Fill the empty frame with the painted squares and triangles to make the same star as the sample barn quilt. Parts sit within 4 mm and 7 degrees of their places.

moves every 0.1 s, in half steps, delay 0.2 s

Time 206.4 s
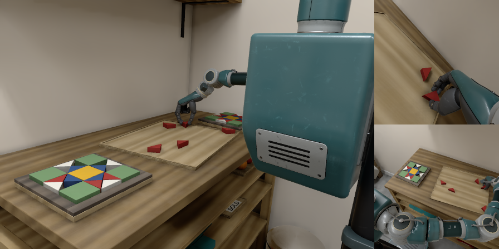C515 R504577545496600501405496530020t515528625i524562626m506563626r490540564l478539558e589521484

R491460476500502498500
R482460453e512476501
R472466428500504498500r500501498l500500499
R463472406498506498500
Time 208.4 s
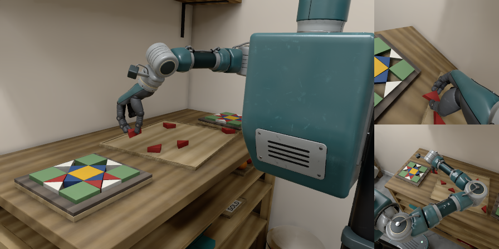C515 R462561447507600496413508548019t515528624i524562626m506563626r490542560l478540555e551508480

R452508379498508496500e394504428
R450510379498506498500e402506423
R450514379498506498500e410510417
R456516390496506498500e422508416
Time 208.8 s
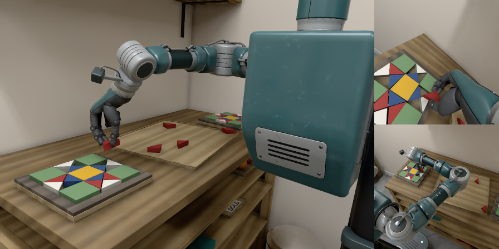C515 R451562421510599495416511553019t515528624i524562626m506563626r490542560l478540555e527508468

R465522408498506498500
R473520435498504498500
R484520457
R493516478
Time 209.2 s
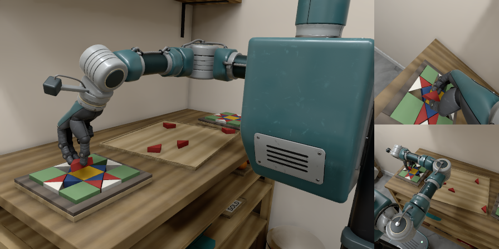C515 R440566396512599493419514557019t515528624i524562626m506563626r490542560l478540555e508510447

hold
hold
R502500498
hold
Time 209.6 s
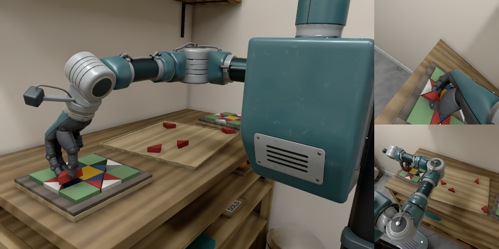C515 R439569392512599492419515557019t515528624i524562626m506563626r490542560l478540555e507512445

R500502498500502502500
R500506502498504502500
R502512502498504502500
R502514502
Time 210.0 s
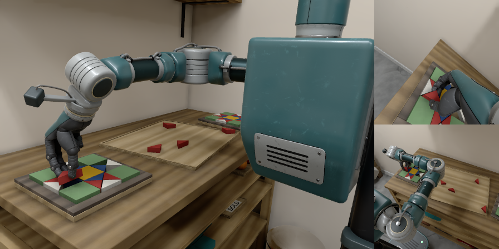C515 R438569392511599492419514558019t515528624i524562626m506563626r490542560l478540555e507512445

R500510500
R498504502
R498502502504500504500
R502504500507500510500
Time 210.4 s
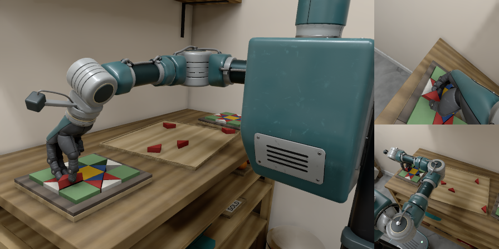C515 R438572392511599491420514559019t515528624i524562626m506563626r490542560l478540555e507514445

R506504494511500517500
R508502492513500521500
R506502494511500517500
R504500496506500508500
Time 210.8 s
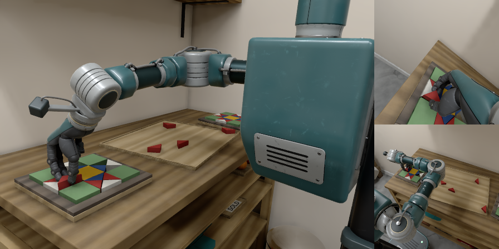C515 R438573392502600497419503559019t515528624i524562626m506563626r490542560l478540555e507513445

R502500498
Re506564504
hold
hold
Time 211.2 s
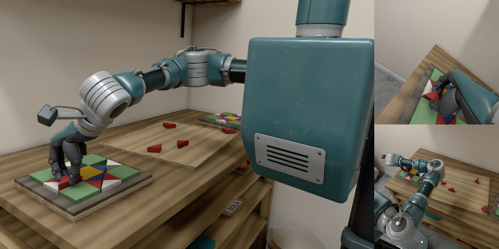C515 R439573392496600501419496559019t515528624i524562626m506563626r490542560l478540555e507518445

hold
hold
hold
R502502500
R502502502
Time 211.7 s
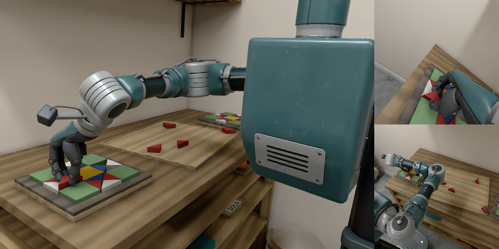C515 R439573392496600501419496559019t515528624i524562626m506563626r490542560l478540555e508521445

hold
hold
hold
Rt501502500i500499500m500499500
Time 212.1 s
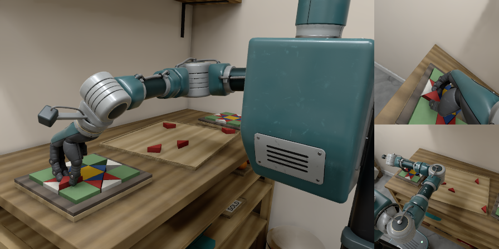C515 R439573393496600501419496559019t515528624i524562626m506563626r490542560l478540555e508521446

Rt499500500i500499500m500499500
Rt500499500i500501500m500501500
Rt500498500i500502500m500502500
Rt500498500i500503500m500503500
Rt500497500i500503500m500503500
Rt500491500i500510500m500509500r500500502l500500502
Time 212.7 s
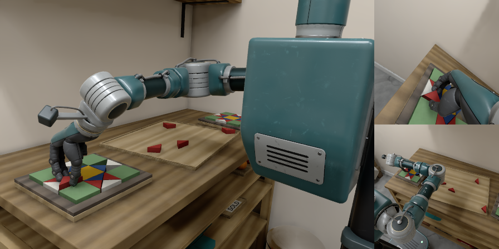C515 R439573393496600501419497559022t515527625i524564626m506564626r490542560l478540555e508521446

Rt500489499i500509499m500509499l501499502
Rt500490499l501499503
Rt500495500r500500502
Rt500502500l500500502
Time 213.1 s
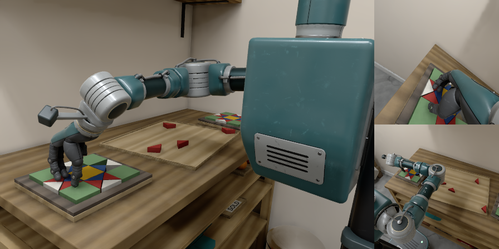C515 R439573393496600501419497559038t515519624i524572626m506572626r490542562l478540557e508521446

Rt500504500r499500502
Rt500504500
Rr500499501
Rr500499501
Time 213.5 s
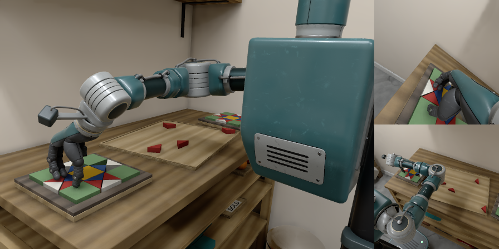C515 R439573393496600501419497559042t515518624i524574625m506575625r490542564l479539559e508521446

hold
Rr500499501
R502488498t500504500i500496500m500496500
R502470498i499498500m500498500r500500499
R504456502t500501500i500499500r500500501
R511454513t500501500i500499500m500499500r500500501
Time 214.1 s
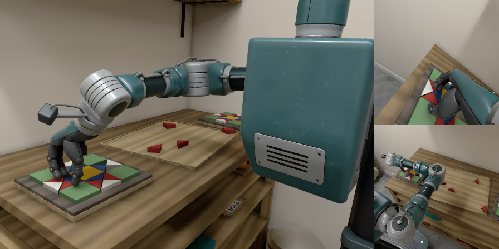C515 R439570392496600501419497559036t515521624i524572625m506572625r490540566l479539559e508520446

R524458531t500503500i500498500m500498500r500500499l500500499
R541464556t500501500i499500500m501500500r500501500l501500500e539476556
R556472579t500504500i500499500m500498500r500500498l500500499e560480573
R567480594502500498500t500499500m500499500r500500501l500500501e578490584
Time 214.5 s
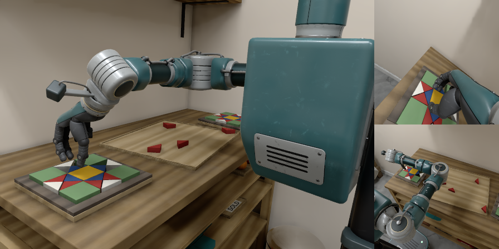C515 R442562397496600501419496559033t515523624i524571625m506571625r490540565l478539559e510517450

R573488600t500499500m500499500e592494585
R575494602e602498581
R575496602e612500574
R573498602e621504564
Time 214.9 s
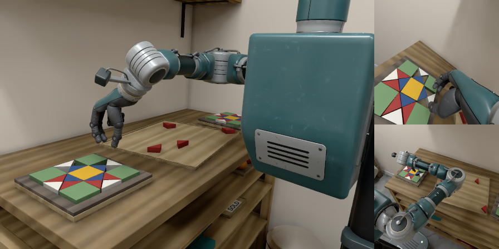C515 R459558421496600501419496559033t515523624i524570625m506570625r490540566l478539560e532513471

R571500602e625502555
R573508600e630504541
R573510600502500498500e635508531
R573514600e635508519
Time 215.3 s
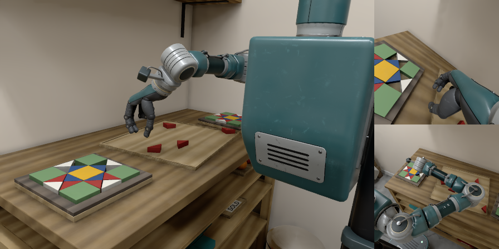C515 R473559441497600501419497559033t515523624i524570625m507570625r490540566l478539560e552514481

R571522600e636508507
R571526598
R563528589
R552536571
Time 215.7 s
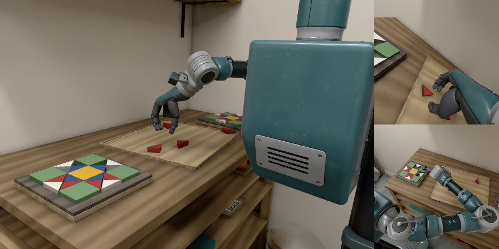C515 R489562463497600501419497559033t515523624i524570625m507570625r490540566l478539560e581516485

R535534550
R521530529
R509522512
R504510502
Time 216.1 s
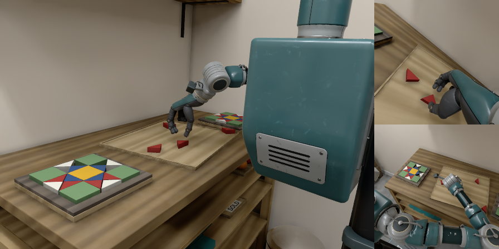C515 R500570477497600501419497559033t515523624i524570625m507570625r490540566l478539560e601518483

hold
R500498498
hold
R500504498502500498500
R500512496502502498500
R498518496
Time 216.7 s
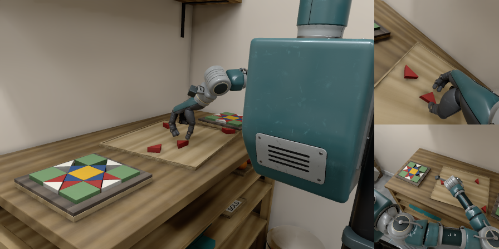C515 R501572478497600502419497559033t515523624i524570625m507570625r490540566l478539560e603519482

R498518498
R500516498
R500512498
R500508498
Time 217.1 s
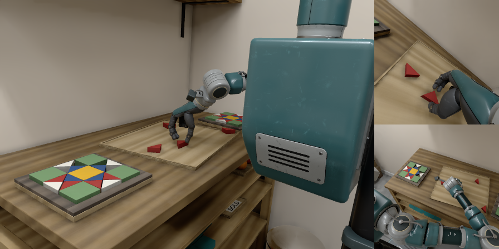C515 R500576478498600502420497559033t515523624i524570625m507570625r490540566l478539560e602521482

hold
R500500496
hold
hold
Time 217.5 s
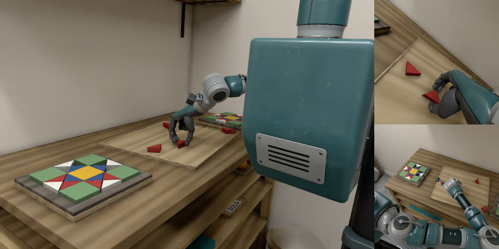C515 R500577478498600502420497559033t515523624i524570625m507570625r490540566l478539560e602521482

hold
hold
hold
R500498496
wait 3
Rt500505500i500495500m500495500
Rt500511500i500490500m500489500
Rt500511500i500489500m500489500
Rt500503500i500498500m500499500
Rt500502499m500501499r500500498l501500498
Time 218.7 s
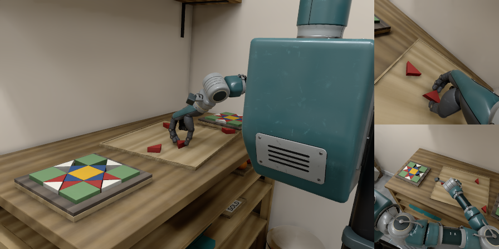C515 R500577478498600502420497559024t515527624i524566625m507566625r490540566l478539560e601521482

Ri499502499r500500497
R500492498t500506499i499497499m500495499l501500497
R500478498i499496499r500500497
R496464494l500501498e498482502
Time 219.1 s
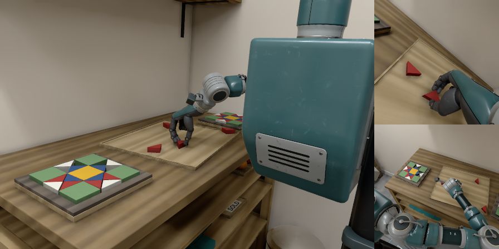C515 R500577478498600502420497559021t515529624i524565625m507565625r490540564l479539558e602521482

R491456486i500497500m499497499r500501498
R478454467498500498500l500501499
R461460442496500496500r500501499
R444466421496498494500
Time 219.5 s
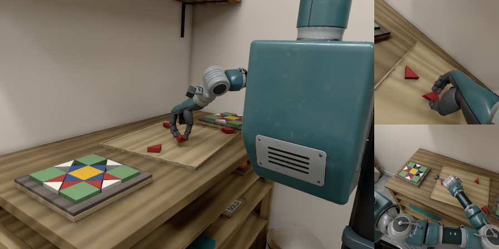C515 R499570477498600502420497560020t515529625i524563625m506563626r490541562l479540556e598517483

R435472407496498494500
R429476400496498494500e376486502
R429482398496500494500e370484491
R429490396496500494500e371490479
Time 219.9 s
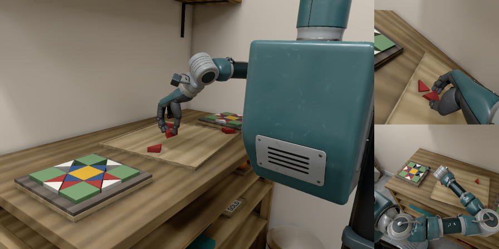C515 R487563459502600499419502559019t515529625i524563626m506563626r490541561l479540555e575515485

R429496396494498494500e373496469
R429502396494498494500e378498458
R429510398496498492500e382504450
R435516407496498494500e399508447
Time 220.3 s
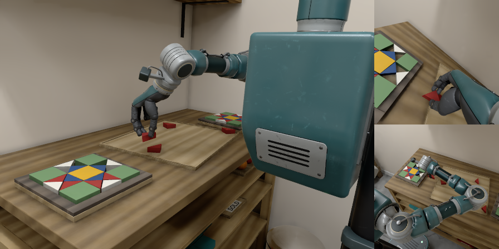C515 R471561438508600496419509558019t515529625i524563626m506563626r490541561l479540555e546514479

R448526423496500496500
R463526446
R480528467498500500500
R491522482
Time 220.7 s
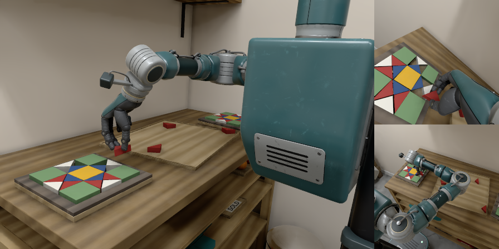C515 R459564421512599494419513557019t515529625i524563626m506563626r490541561l479540555e531515470

hold
hold
hold
R500504500502500498500
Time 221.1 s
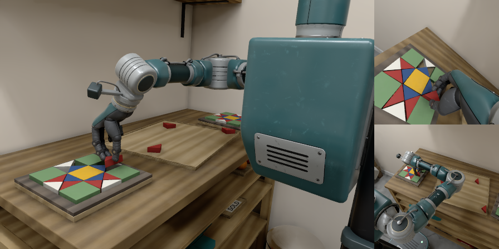C515 R456569416512599493419514557019t515529625i524563626m506563626r490541561l479540555e526518467

R500508500502502498500
R500512500
R500512498
R496508500
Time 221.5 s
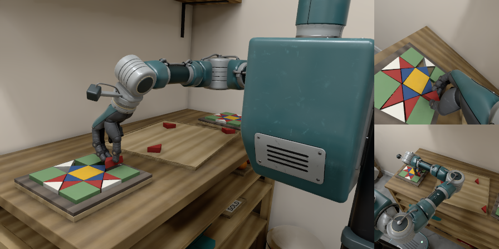C515 R456570417513599493420514558019t515529625i524563626m506563626r490541561l479540555e526519467

R494502500502502500500
R498502498506502506500
R502504494509500512500
R508506492513500519500e504498502
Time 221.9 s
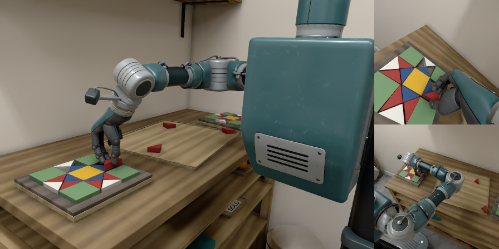C515 R455572417511599495420512559019t515529625i524563626m506563626r490541561l479540555e526519466

R508504492513500521500e502498502
R504502494509500512500
R502502498504500504500
R500498498
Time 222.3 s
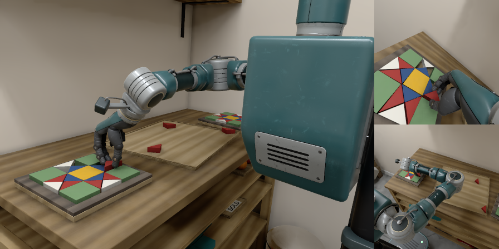C515 R456573417499600503419497559019t515529625i524563626m506563626r490541561l479540555e526519467

hold
Rt500504499
Rt500501500i500499500m500499500
Rt500499500i500501500m500501500
Rt500499500i500502500m500502500
Rt500498500i500502500m500502500
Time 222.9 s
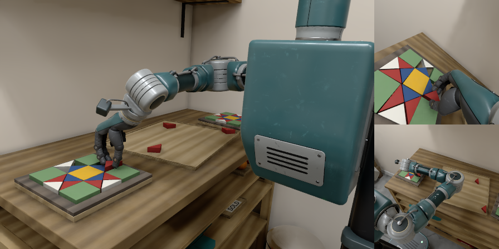C515 R456573417499600503419497559020t515528625i524563626m506563626r490541561l479540555e526519467

Rt500498500i500503500m500503500
Rt500495500i500506500m500505500r500500501l500500501
Rt500492500i500509500m500509500r500500502l500500502
Rl500499503
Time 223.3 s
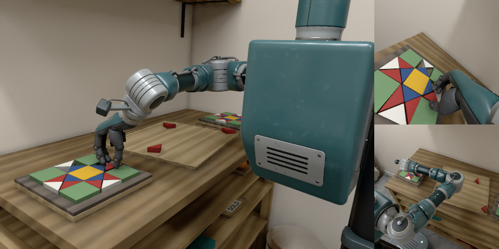C515 R456573417499600503419497559025t515526625i524566626m506566626r490541561l479540555e526519467

Rr500500502
Rt500499499r500500502l500499502
hold
Rr500500502
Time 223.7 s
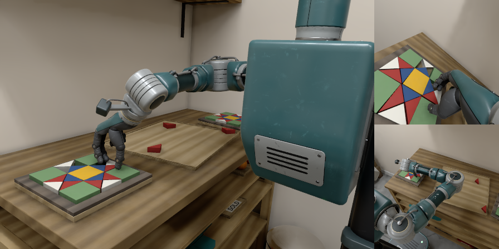C515 R456573417499600503419497559040t515519625i524574626m506574626r490541564l478539558e526519467

Rr500499501
Rr500499501
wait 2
R500480498t500498500i499502499m501502499
R500460498
R504452508i500502500
R507454524
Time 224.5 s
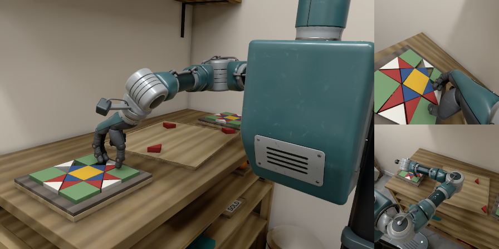C515 R456571417499600503419497559041t515519624i524575626m506575626r490540566l478539559e526518467

R513462553500502500500e543476530
R520470581500504500500e564480543
R527478606500504500500e584488548
R530486618500504500500e594496549
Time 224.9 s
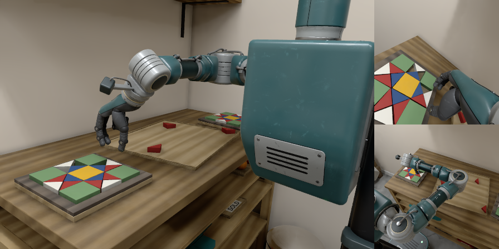C515 R457562423499600503420497560044t515517624i524577625m507576625r490540566l478539559e531513470

R532492622500504500500
R530492622500506500500
R530494622500506500500
R530498622500504500500e583502520
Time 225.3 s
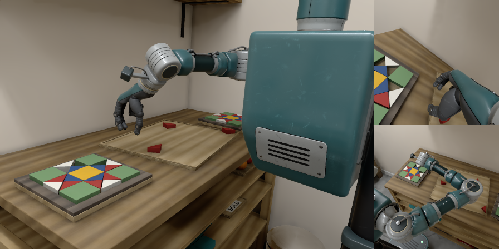C515 R464558448499600503422497562044t515517624i524577626m507576625r490540566l478539559e551512480

R530500624500504500500e575500514
R530502624500506500500e568502507
R530506622502506502500
R530512620502504502500
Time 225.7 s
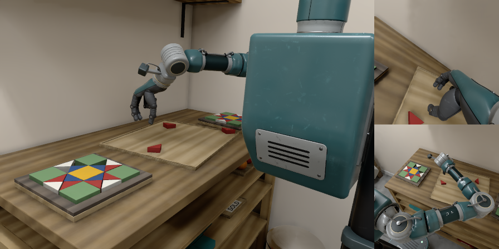C515 R471558479499600502424498565044t515517624i524577626m507576625r490540566l478539559e572512485

R530516622500504500500
R530516622500506500500
R530522620
R530528614502504500500
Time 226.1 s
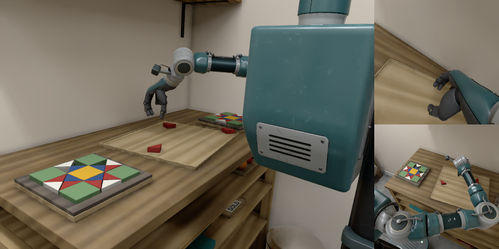C515 R478561506499600502427498568044t515517624i524577626m507576625r490540566l478539559e580514485

R525530595502506502500
R518532573
R512530547500502500500
R505524526
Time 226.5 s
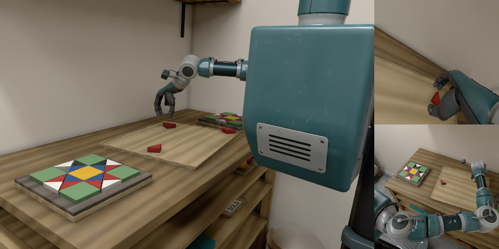C515 R484567529498600502429497571044t515517624i524577626m507576625r490540566l478539559e581518485

R501514510
hold
hold
hold
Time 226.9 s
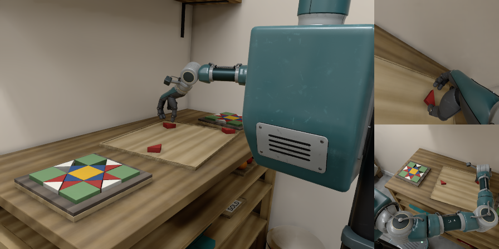C515 R485572535498600502429497571044t515517624i524577626m507576625r490540566l478539559e580519485

R502506496
R502514494
R500518496502500500500
R500516496
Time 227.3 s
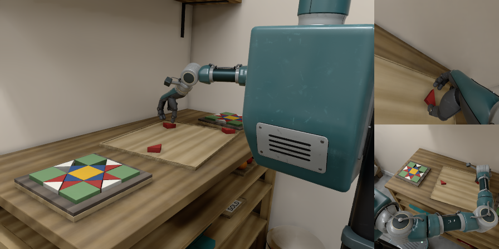C515 R486573535498600502430497571044t515517624i524577626m507576625r490540566l478539559e580520485

R500514496
R500510496
R500506498
hold
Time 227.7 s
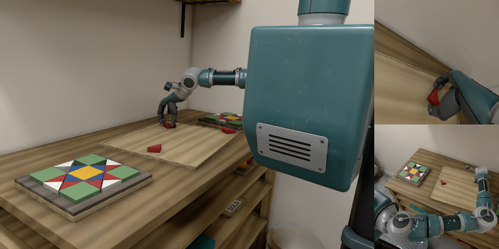C515 R486577535498600503429497571044t515517624i524577626m507576625r490540566l478539559e580521485

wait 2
Rt500506500i500494500m500495500
Rt500511500i500488500m500489500
Rt500512500i500487500m500489500
Rt500510500m500489500
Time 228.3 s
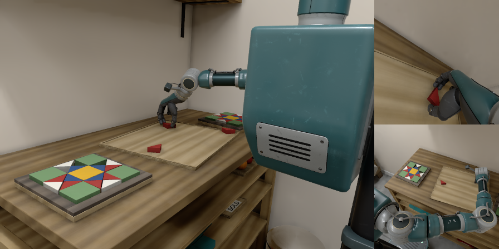C515 R486577535498600503429497571039t515520624i524574626m507574625r490540566l478539559e580521485

Rt500497500i499493500m500502500
Rt501503499i499498499m500498499r500500499l501500500
R500492496t501505499r500500498l501500498
R500478496t501508499i500499499m500495499r500500497
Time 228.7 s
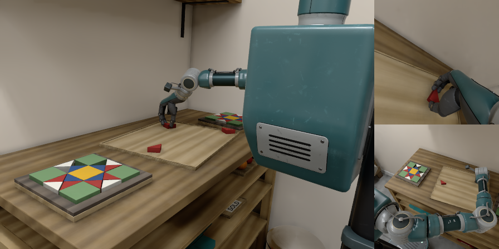C515 R486577535498600503429497571027t514524625i525565626m507567626r490540566l478539559e580521485

R499464490r500500497l500500497
R495456480500496500500t500505499l500501498
R488456457502488500500r500501498
R480464429504480500500l500501499
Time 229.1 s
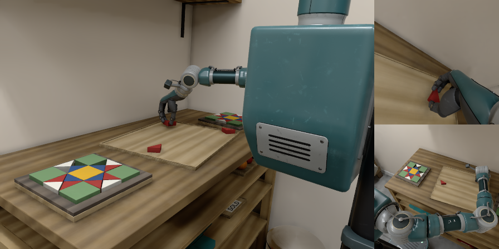C515 R485573534498600503429497571026t515525625i524564625m507568626r490540563l479539557e580520485

R471470406504472500500e508490500
R466474390504466498500e498486502
R464478380506464498500
R462484376506464500500
